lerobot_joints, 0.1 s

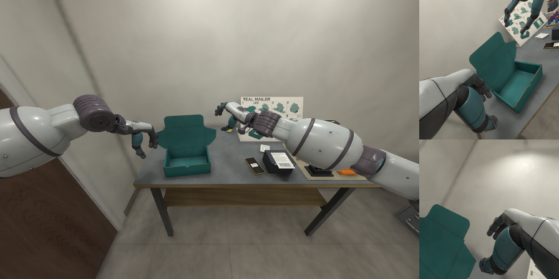R joints 99 48 -72 105 24 -25 63, 878 -59 238, 52 46 -72, 67 29 68, 62, tips 21 17 153, 30 99 154, 6 99 154. L joints 103 66 -68 117 66 -65 35, 720 269 176, 2 -2 -100, -95 30 -2, 50, tips 21 -23 153, 30 -93 155, 6 -93 155. Torso joints 392. Base. Head 0 34. Camera 239 0 560, 82 0 -57, 0 -100 0
{"right_j1.pos": 99.5, "right_j2.pos": 48.3, "right_j3.pos": -71.6, "right_j4.pos": 104.7, "right_j5.pos": 24.0, "right_j6.pos": -25.1, "right_j7.pos": 62.8, "right_grip.pos": 52, "right_thumb_x.pos": 20.9, "right_thumb_y.pos": 16.9, "right_thumb_z.pos": 153.0, "right_index_x.pos": 30.0, "right_index_y.pos": 98.6, "right_index_z.pos": 154.2, "right_middle_x.pos": 5.7, "right_middle_y.pos": 99.1, "right_middle_z.pos": 154.5, "left_j1.pos": 102.8, "left_j2.pos": 66.1, "left_j3.pos": -68.4, "left_j4.pos": 116.8, "left_j5.pos": 65.7, "left_j6.pos": -65.1, "left_j7.pos": 35.1, "left_grip.pos": 42, "left_thumb_x.pos": 21.5, "left_thumb_y.pos": -22.9, "left_thumb_z.pos": 153.4, "left_index_x.pos": 29.8, "left_index_y.pos": -93.0, "left_index_z.pos": 154.6, "left_middle_x.pos": 5.8, "left_middle_y.pos": -93.3, "left_middle_z.pos": 154.6, "t1.pos": 391.8, "forward.pos": 0.0, "left.pos": 0.0, "turn_left.pos": 0.0, "pan.pos": -0.1, "tilt.pos": 34.4}

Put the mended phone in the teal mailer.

{"right_j1.pos": 93.5, "right_j2.pos": 45.7, "right_j3.pos": -62.2, "right_j4.pos": 106.0, "right_j5.pos": 30.0, "right_j6.pos": -37.8, "right_j7.pos": 55.9, "right_grip.pos": 52, "right_thumb_x.pos": 20.9, "right_thumb_y.pos": 16.7, "right_thumb_z.pos": 153.0, "right_index_x.pos": 29.9, "right_index_y.pos": 98.8, "right_index_z.pos": 154.2, "right_middle_x.pos": 5.8, "right_middle_y.pos": 99.7, "right_middle_z.pos": 154.4, "left_j1.pos": 102.9, "left_j2.pos": 66.1, "left_j3.pos": -68.4, "left_j4.pos": 116.8, "left_j5.pos": 65.7, "left_j6.pos": -65.2, "left_j7.pos": 35.2, "left_grip.pos": 42, "left_thumb_x.pos": 21.4, "left_thumb_y.pos": -22.2, "left_thumb_z.pos": 153.2, "left_index_x.pos": 29.8, "left_index_y.pos": -93.1, "left_index_z.pos": 154.6, "left_middle_x.pos": 6.2, "left_middle_y.pos": -93.2, "left_middle_z.pos": 154.3, "t1.pos": 391.4, "forward.pos": 0.0, "left.pos": 0.1, "turn_left.pos": 0.0, "pan.pos": -0.2, "tilt.pos": 34.5}
